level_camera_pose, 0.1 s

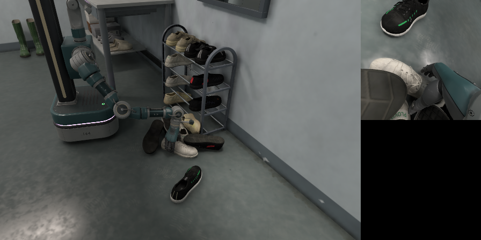R -6 1007 1185, 14 94 30, -42 33 -84, 96, tips 15 -10 124, 21 103 125, 4 103 125, -13 104 122, -28 103 103. Base. Camera 1057, 1 57 82, 100 -2 0
R498752546514594530458533416096t500500500i500500500m500500500r500500500l500500500 B500500500

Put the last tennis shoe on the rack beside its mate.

R498752546514594530458533416090i500493501m500485500r500489501l500488506
